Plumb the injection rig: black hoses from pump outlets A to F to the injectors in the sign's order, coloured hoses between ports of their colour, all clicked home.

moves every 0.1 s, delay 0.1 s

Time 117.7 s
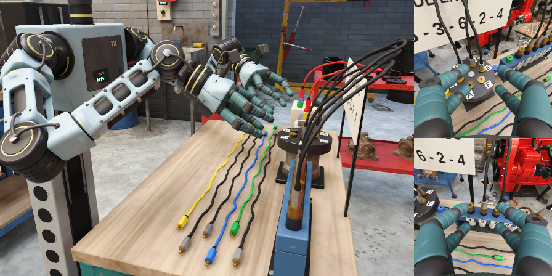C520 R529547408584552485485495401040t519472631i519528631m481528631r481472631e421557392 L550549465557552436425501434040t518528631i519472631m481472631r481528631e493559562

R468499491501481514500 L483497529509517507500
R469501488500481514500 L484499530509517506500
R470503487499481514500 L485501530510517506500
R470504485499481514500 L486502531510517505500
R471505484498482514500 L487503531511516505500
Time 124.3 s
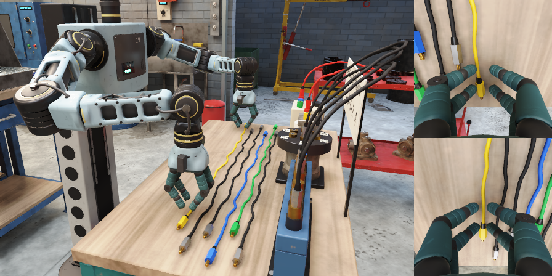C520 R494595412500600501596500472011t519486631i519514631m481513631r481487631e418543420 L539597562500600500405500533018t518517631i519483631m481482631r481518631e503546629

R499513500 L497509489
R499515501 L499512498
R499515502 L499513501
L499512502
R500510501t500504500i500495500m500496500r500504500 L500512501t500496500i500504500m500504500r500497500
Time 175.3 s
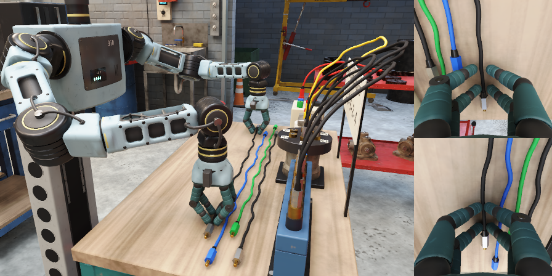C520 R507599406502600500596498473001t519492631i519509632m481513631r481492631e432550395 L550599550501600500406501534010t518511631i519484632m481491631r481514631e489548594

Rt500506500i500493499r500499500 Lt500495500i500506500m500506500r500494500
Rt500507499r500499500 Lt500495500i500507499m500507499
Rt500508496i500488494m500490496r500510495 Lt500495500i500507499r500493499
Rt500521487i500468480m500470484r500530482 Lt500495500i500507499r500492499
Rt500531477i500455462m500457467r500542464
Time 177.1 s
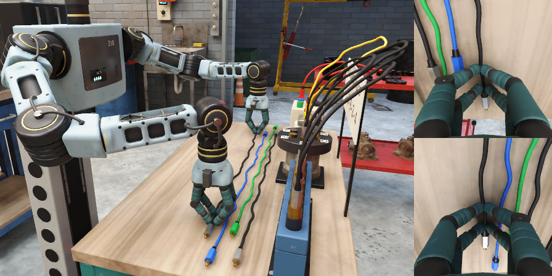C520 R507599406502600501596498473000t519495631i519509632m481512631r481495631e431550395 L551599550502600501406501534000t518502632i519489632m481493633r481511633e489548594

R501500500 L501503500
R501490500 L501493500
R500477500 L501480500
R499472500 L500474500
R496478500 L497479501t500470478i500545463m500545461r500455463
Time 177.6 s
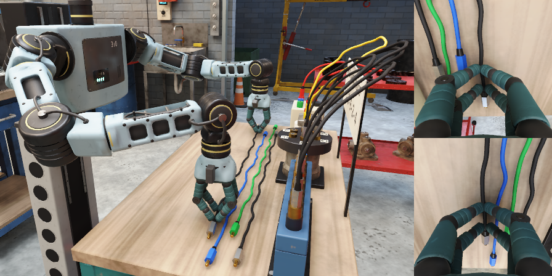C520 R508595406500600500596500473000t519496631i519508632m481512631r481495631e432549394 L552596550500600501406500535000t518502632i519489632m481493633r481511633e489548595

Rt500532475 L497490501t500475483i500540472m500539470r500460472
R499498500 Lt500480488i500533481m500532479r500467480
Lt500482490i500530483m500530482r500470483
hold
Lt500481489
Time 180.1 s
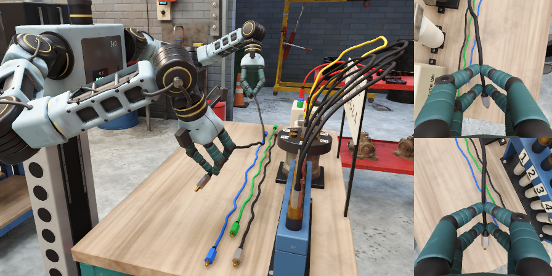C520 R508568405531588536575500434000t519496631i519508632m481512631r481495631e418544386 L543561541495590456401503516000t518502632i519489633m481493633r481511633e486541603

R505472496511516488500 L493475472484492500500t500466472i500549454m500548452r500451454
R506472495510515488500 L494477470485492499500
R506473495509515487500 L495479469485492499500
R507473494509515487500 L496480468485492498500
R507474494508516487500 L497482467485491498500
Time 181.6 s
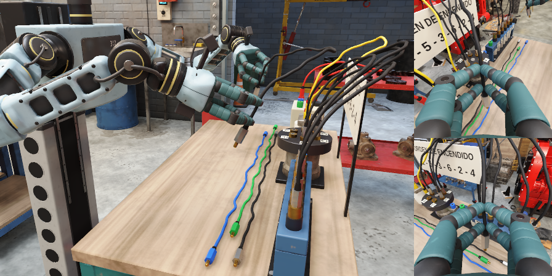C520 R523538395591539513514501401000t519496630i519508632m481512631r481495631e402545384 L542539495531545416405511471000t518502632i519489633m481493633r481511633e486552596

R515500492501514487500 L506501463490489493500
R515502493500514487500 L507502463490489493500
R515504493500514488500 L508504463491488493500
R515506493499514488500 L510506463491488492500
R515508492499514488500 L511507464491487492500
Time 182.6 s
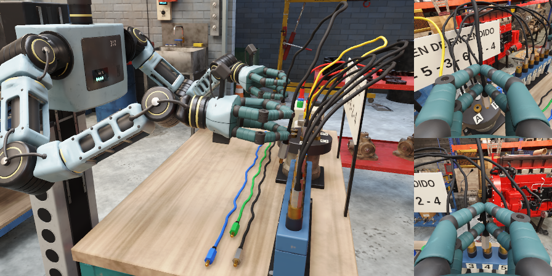C520 R537542386596504474473502404000t519496630i519508632m481512631r481495631e413569401 L552543463565513425424517437000t518502632i519489633m481493633r481510633e484569567

R511509496497511493500e520520535 L512513484496490493500
R509507498498508495500 L509511489497492495500
R507505499499506497500 L508508492499494497500
R504503500499503498500 L504505496
Lt500470478i500545463m500545461r500455463
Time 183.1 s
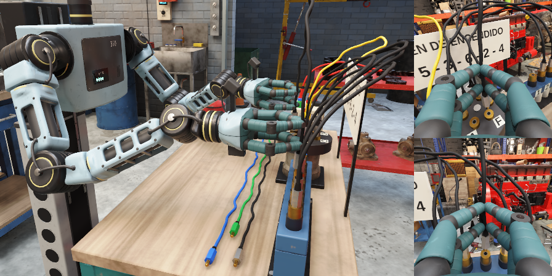C520 R542546384592495461461503408000t519496630i519508632m481512631r481495631e421578415 L557548457575504434434519427000t518502632i519489633m481493633r481510633e477575553

Lt500475483i500539472m500539470r500461472
L499500501t500480488i500532480m500532479r500468480
Lt500482490i500530483m500530482r500470483
hold
hold
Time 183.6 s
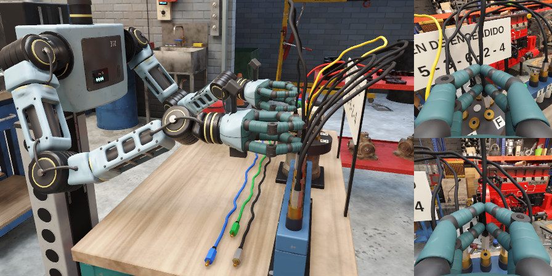C520 R542546384592494461461502408000t519496630i519508632m481512631r481495631e421579416 L558548456575504434435519427000t518503632i519489633m481493633r481511633e477576552

L500499502t500482489
R500498502
hold
hold
R499499501
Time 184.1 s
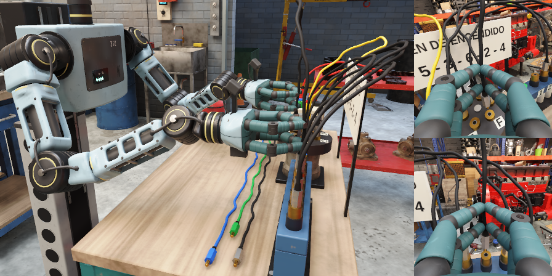C520 R542546385592494461461502408000t519496630i519508632m481512631r481495631e422578416 L558548457575504434435519427000t518503632i519489633m481493633r481511633e477576552

hold
hold
hold
hold
R499504501498500499500 L499503501500500503500
R500508502497500499500 L499507501500500505500
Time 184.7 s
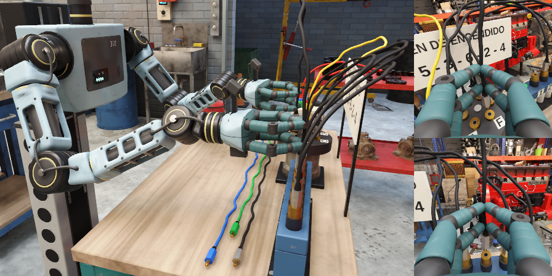C520 R542546385592494461461502408000t519496630i519508632m481512631r481495631e422579416 L558548457575504434435519427000t518503632i519489633m481493633r481511633e477576552

R500509502 L499508501501500505500
R499506501 L499506502
R499504501 L499504502
R499505501 L499505501
R500506501 L500506500
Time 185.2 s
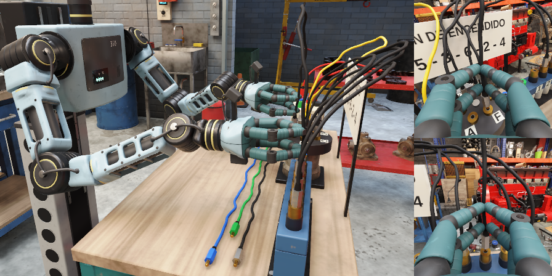C520 R542549385592492461461500408000t519496630i519508632m481512631r481495631e421580418 L558551457575509434434517427000t518503632i519489633m481493633r481511633e477576552

R500507500 L500507500
L500505500
Lt500480488i500532480m500532479r500467480
R500504500 Lt500477485i500537476m500537474r500463476
Lt500474482i500541471m500540469r500459470
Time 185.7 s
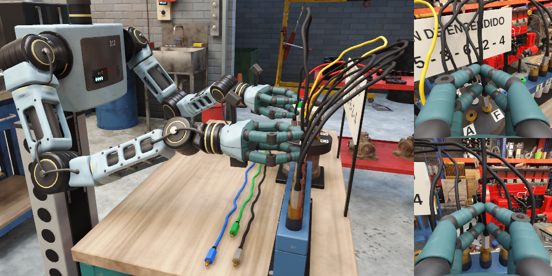C520 R542550385592492461461500408000t519496630i519508632m481512631r481495631e421580419 L558553457575508434434517427000t518503632i519489633m481493633r481511633e476576552

L501503501t500471479i500544465m500544463r500456465
Lt500469476i500547460m500546458r500453460
Lt500466472i500549454m500548452r500451454
hold
hold
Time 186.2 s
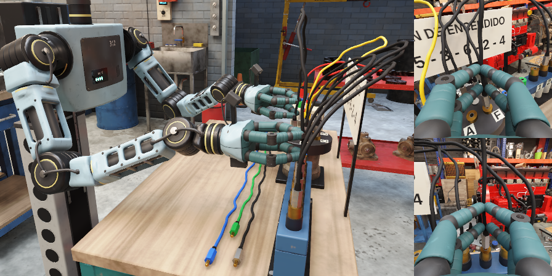C520 R542550385592492461461500408000t519496630i519508632m481513631r481496631e421580420 L558553457575508434434517427000t518502631i519490633m481493633r481511633e476576552

L500503500
R502504499502500506500 L500505500
R502505499504500511500 L500507500
R503508498504500511500 L501510500
R503511498503500507500 L502512499
R503512498 L503513499
R503514498 L504514499
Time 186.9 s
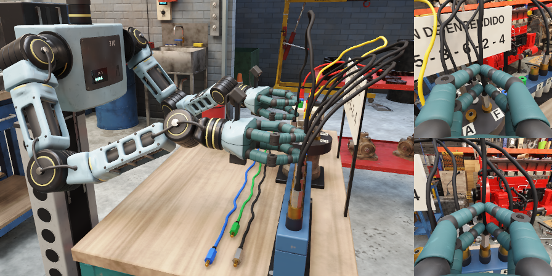C520 R543551384592501461461499408000t519496630i519508632m481513631r481496631e422578415 L558554457575507434434517427000t518502631i519490633m481493633r481511633e475577551

R502514499 L503514499
R501514499 L502514499
R503513500e498501500 L502513497
R506513500 L504513496
R508513498 L507513496
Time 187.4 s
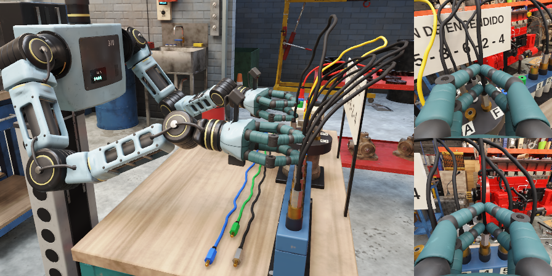C520 R542552385592501461461499408000t519496630i519508632m481513631r481496631e422578416 L557555457575506434434517427000t518502631i519490633m481493633r481511633e475577551

R508513496 L509513498e503498503
R505514494 L508513501
R502511495 L505512502
L503511500
R502510499 L502510498
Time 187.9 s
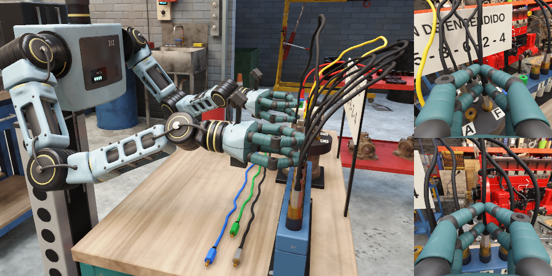C520 R543553384592501461461499408000t519496630i519508632m481513631r481496631e422578415 L558555457575507434434517427000t518502631i519490633m481493633r481511633e475576552

R501506500 L501506498
R500502501 L500502500
R499498501 L499499501
R498495502 L498496502
R497495502 L497496502
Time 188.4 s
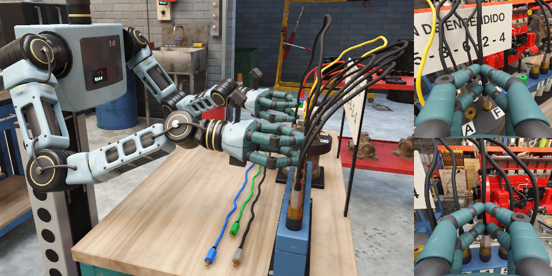C520 R543552384592502461461499408000t519496630i519508632m481513631r481496631e421578415 L558555457575507434434517427000t518502631i519490633m481493633r481511633e475577552

L497496502
L497497502t500468475i500547458m500546457r500452458
Lt500472480i500542467m500542466r500457467
Lt500477485i500536476m500535475r500463476
Lm500536475
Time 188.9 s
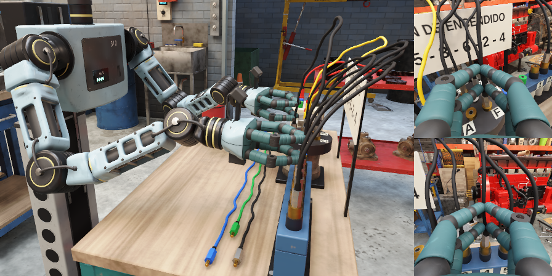C520 R543552385592503461461500408000t519496630i519508632m481513631r481496631e421578414 L558555457575509434434517427000t518502632i519489633m481493633r481511633e475577552

Lt500475484i500539473m500538472r500461473
R499496501502500503500 L499497501502500503500t500471479i500544465m500543464r500456465
R501496500504500510500e509486484 L500496500507500508500t500469476i500547460m500546458r500453459
R503495500507500517500t500529479i500456462m500456465r500541463e515478478 L502496499511500513500t500472479i500544465m500543463r500456464
R503495499508500521500t500516490i500471481m500470482r500525482e520474478 L502496498514500516500t500486490i500529482m500527482r500471482
R499495501508500519500t500495499i500499497m500495497r500498498e519477484 L500496500513500516500t500506498i500505496m500501496r500495496
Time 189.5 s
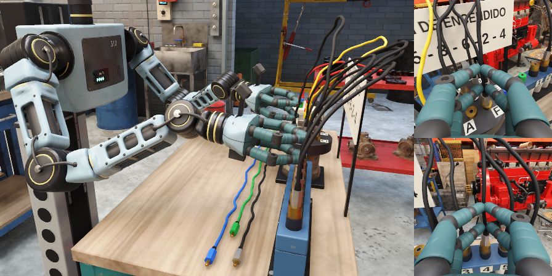C520 R544552384591513461461500408000t519496630i519508632m481513631r481496631e423574411 L558554456574519435433516428000t518503632i519490633m481493633r481511633e479574552

R493495504506500515500t500487501i500509500m500504500r500487501 L494496505511500512500t500514500i500493499m500490499r500506499
R483494509504500511500t500485501i500512500m500507500r500485500 L486495513508500509500i500493499m500491498r500505498
R471495514503500508500t500483501i500515501m500512501r500484501 L476494522506500506500t500516501i500485500m500485500r500513499e502500514
R468494514503499506500t500490500i500511500m500510500r500489500 L473494526504501505500t500509500i500490500r500509500e500504519
R472495512502497505500t500491500i500511500m500511500r500489500 L475493526503503503500t500511500i500488500m500487500r500512500
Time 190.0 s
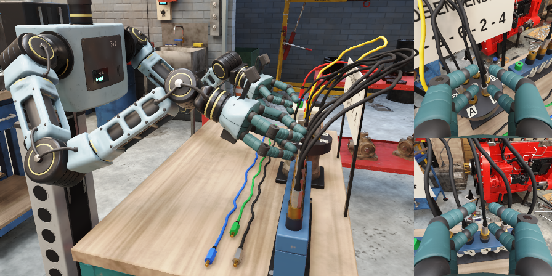C520 R539550386586536463461499408022t519480631i519518631m481518631r481482631e426569405 L555553459569541440430515430018t518518631i519484631m481484631r481516631e484568551

R478494509502494505500t500495500i500507500r500493500 L479493526503505504500m500492500
R481494507502490507500t500497500 L483492526503508504500
R481494506503486510500 L486493528504511506500
R481494506503483512500 L488494529506513506500
R481494505503482512500 L490496530507515507500
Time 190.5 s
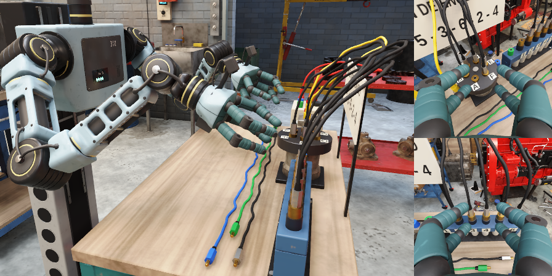C520 R529548390585545473470499404040t519472631i519528631m481528631r481472631e420567401 L546550470561548437423514437040t518528631i519472631m481472631r481528631e485569561

R481495505502481513500 L492498531507515507500
R481496504502481513500 L494499532508515507500
R480497504501481513500 L496500532508514507500
R480499503500481513500 L498501532509514507500
R480502502499481514500 L499502532509514507500
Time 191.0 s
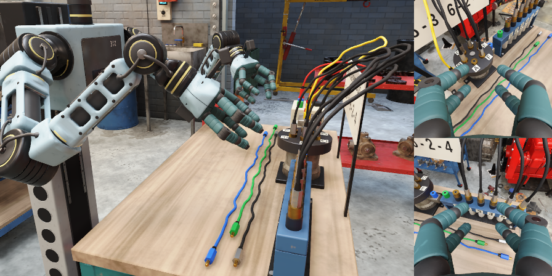C520 R521547393579561498498499400040t519471631i519528631m481528631r481472631e418561395 L542549483541560432411512457041t518528631i519472631m481472631r481528631e487565571

R482505501499481514500 L501504532510513506500
R483507499498482513500 L502505531510513505500
R485510498498482513500 L504506530511512505500
R487512496496482513500 L505507530511512505500
R490515496496481513500 L506508530512512504500
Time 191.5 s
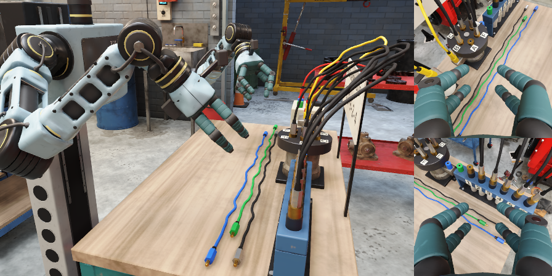C520 R513549393563576516525499403040t519471631i519528631m481528631r481472631e418555391 L542551497522572435403509477041t518528631i519472631m481472631r481528631e490560577

R492516495495481512500 L506509529512512504500
R494517495494482512500 L506510528513511503500
R496517495493482512500 L507511527513510503500
R498517495493482511500 L508511527514510502500e508482504
R499517496492482511500e516486501 L508513526514510502500e508479507
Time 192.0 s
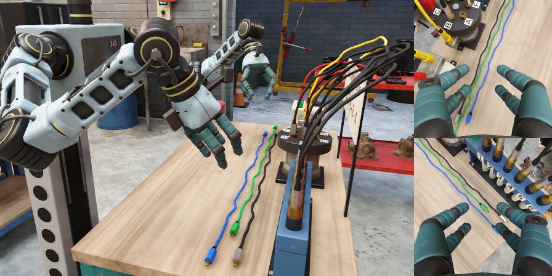C520 R509557391542587525551500414040t519471631i519528631m481528631r481472631e423550390 L545556509507584447400506496041t518528631i519472631m481472631r481528631e493553580

R499518496491482510500e513484499 L508514525514510501500e507477508
R499518496490482510500e513484500 L509515524514510501500e507478507
R499518496490482509500 L509516524514509500500e506481504
R500518496490482509500 L509517523515509500500e505486500
R500518497490482508500 L509519521515508499500
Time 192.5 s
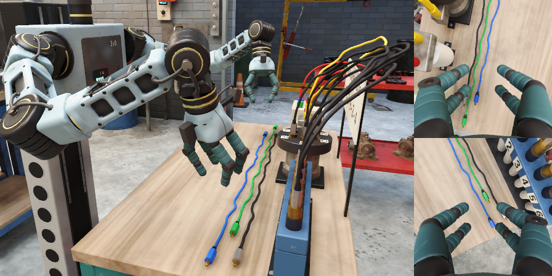C520 R509565389521595522573500432040t519471631i519528631m481528631r481472631e429544390 L549563520499594465401503512041t518528631i519472631m481472631r481528631e496545583

R501519498489481507500 L508521519515508498500
R500518499489481507500 L507522516515508498500
R500516500488482506500 L505522513516508497500
R500514501489483505500 L504520509515507497500
R500512501490486504500 L502517505513506497500
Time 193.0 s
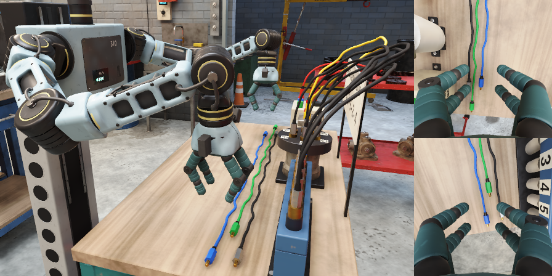C520 R509573387505599510589500455040t519471631i519528631m481528631r481472631e434542393 L553572528498599487403501525041t518528631i519472631m481472631r481528631e497542581

R499509501493490502500 L500513502509504498500
R499504501496494501500
L499502500502501499500
hold
L499499500
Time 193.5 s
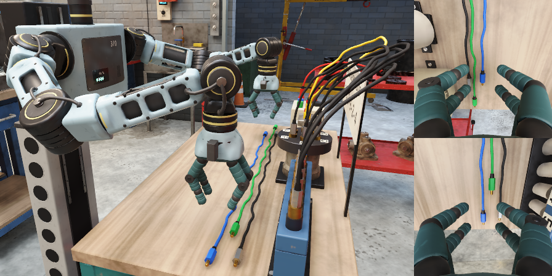C520 R509577387500600501595500469040t519471631i519528631m481528631r481472631e435543393 L554577530500600500405500530041t518528631i519472631m481472631r481528631e498542579

hold
R499503500t500512500i500488500m500488500r500512500 L499504501t500488500i500512500m500512500r500488500
R498509500 L499510501
R498516499t500512500i500488500m500488500r500512500 L499517501500499500500t500487500i500512500m500512500r500488500
R498521499t500505498i500493498m500493498r500507498 L498521501t500495498i500507498m500507498r500493498
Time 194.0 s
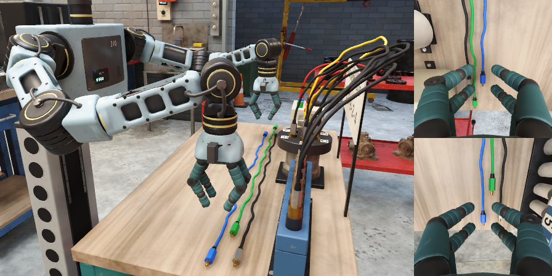C520 R509579387501600501595500469021t519482631i519519631m481519631r481481631e435543394 L554579530500600500405500531021t518518631i519481631m481481631r481519631e498543579

R497524498t500515494i500477490m500477490r500523490 L499523501500498500500t500484493i500523490m500523490r500477490
R497524498499499500500t500505499i500493498m500493498r500507498 L498524501t500495498i500506498m500506498r500494498
R497524499t500513495i500480491m500480491r500520491 L499524501t500487495i500518492m500518492r500482492
R498523499t500496502i500505503m500504503r500496503 L498524501500499500500t500504503i500496503m500497503r500503503
R498522500t500494503i500509504m500507504r500492504 L499523501t500506503i500492504m500493504r500507504
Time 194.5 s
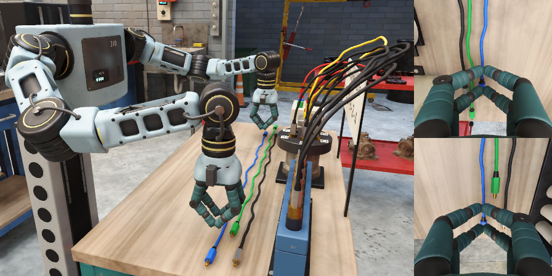C520 R508589386500600500595500470000t519493628i519504627m481506627r481494627e433547394 L553590530500600500404500529000t518507628i519495627m481494627r481506627e496547580

R498520500i500509504 L499521500
R498518500m500505502r500495502 L499518500
R499516500 L499516500
R499515500 L499515501
R499516501 L499515501
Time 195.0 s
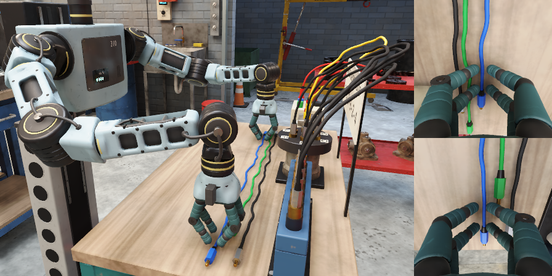C520 R508598386500600500595500470010t519486631i519513631m481513631r481487631e432550395 L553598530500600500404500528010t518513631i519487631m481487631r481513631e495550579

R499513501 L499513501m500499500
R500511501t500505500i500495500m500495500r500505500 Lt500496500i500504500m500505500r500496500
Rm500495500 Lm500505500
Lm500505500
Rt500505500i500495500m500494500r500505500 Lt500496500i500505500r500496500
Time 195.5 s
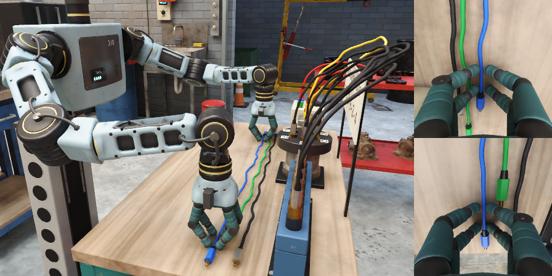C520 R508599386501600500595499470004t519489631i519510631m481512631r481490631e432550395 L553599530502600500404502528005t518510631i519489631m481486631r481511631e495550579

Rt500505500i500495500 Li500505500
Rt500505500i500495500m500494500r500505500 Lt500496500r500496500
Rt500506500i500494500m500493500r500506500 Lt500496501i500505500m500501500r500496501
Rt500507499i500493499m500493499 Lr500496501
Rt500508499i500492499m500491499r500507499 Lt500495500i500506500r500495500
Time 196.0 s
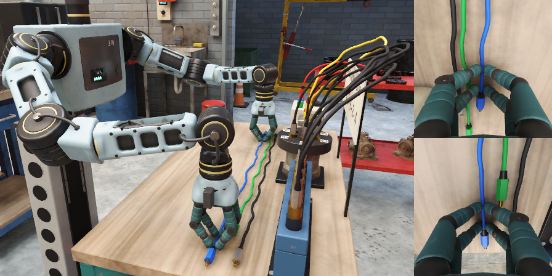C520 R508599386501600500595498470000t519492632i519508633m481511633r481492632e432550395 L553599530502600499404502528001t518507631i519490632m481487632r481507631e494551579

Rt500503498i500496498m500490498r500508498 Lt500494499i500505499m500501499r500494500
Rt500510496i500486494m500486494r500513494 Lt500493497i500512495m500511496r500490496
Rt500523486i500467478m500466479r500532479 Lt500480488i500531481m500531483r500472482
Rt500534476i500454460m500454460r500545460 Lt500470478i500545463m500545466r500460464
Rt500537472i500451452m500450453r500548453 Lt500467474i500548456m500548458r500456456
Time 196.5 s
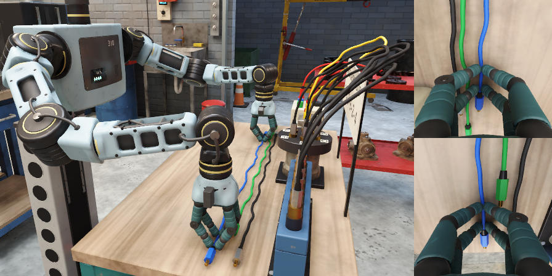C520 R508599386501600499595498470000t519493632i519508633m481510633r481492633e433550395 L553599530501600499404502528000t518504631i519490632m481486632r481504631e494551579

R501511500 L501512500
R501505500 L501506500
R501497500t500534473 L501498500
R501485500 L501486500
R500474500m500451453 L500475501
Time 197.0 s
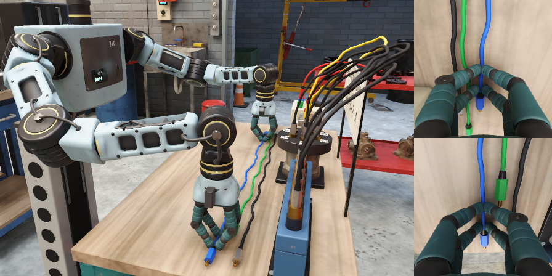C520 R508599386500600499595499470000t519495631i519507633m481510633r481493633e432551395 L553599530500600500404500528000t518504631i519491632m481487632r481504631e495551579

R497474501 L498474501
R496483501
hold
hold
hold
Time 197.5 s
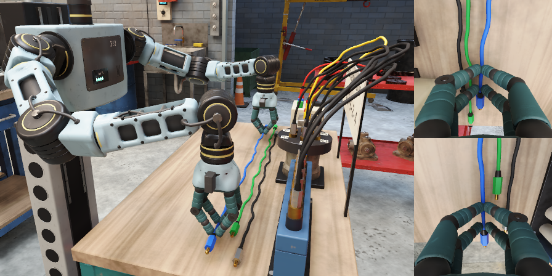C520 R508591386501600500595499470000t519495631i519507633m481510633r481493633e432548394 L553592530500600500404500528000t518504631i519491632m481487632r481504631e495548579

L499500501
hold
hold
R498500500 L498500501
hold
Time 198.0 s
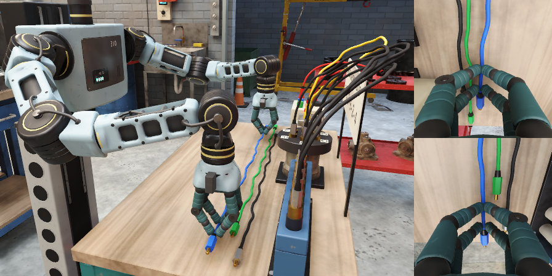C520 R508591386500600500595500470000t519495631i519507633m481510633r481493633e432548394 L553592530500600500404500528000t518504631i519491632m481487632r481504631e495548579

hold
hold
hold
R496493501502501499500 L497494501498498500500
R494486502505504498500 L495488502495495501500e499496508
R491477503509507497500e491493492 L493481504491492502500
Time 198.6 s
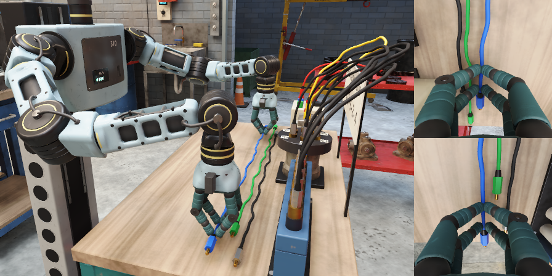C520 R508591386500600500595500469000t519495631i519507633m481510633r481493633e432548394 L553592530500600500404500528000t518504631i519491632m481487632r481504631e495548580

R490473504512510496500e489494492 L491478505488489503500
R490469506514511494500 L491475505485487503500
R490468508516513493500 L491474505483485502500
R490466509516514492500 L491472506482484501500
R491466511516514492500 L490472507482484501500
